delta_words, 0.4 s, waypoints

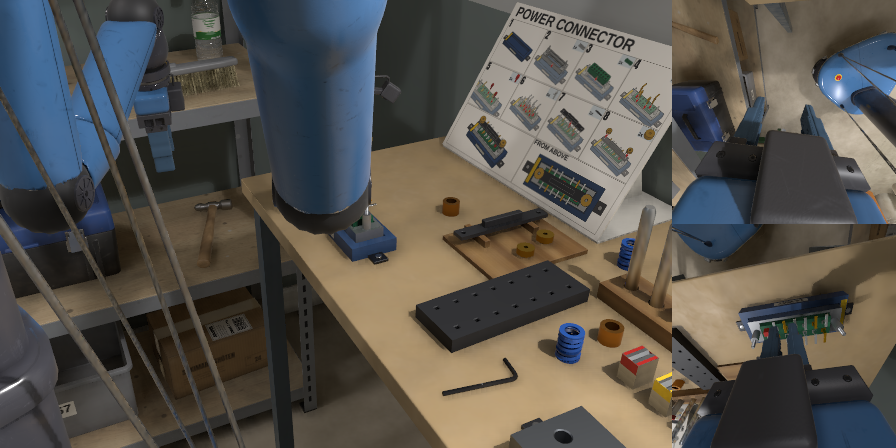R -6 455 909, 6 100 3, -43 0 90, 14. L -286 439 996, 2 99 11, 21 10 -97, 54. Base. Camera 545, -1 50 87, 100 2 0

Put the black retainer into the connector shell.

R right 141 up 13 near 8 tipnear 1 tipleft 3 open 12 L right 0 B500500500
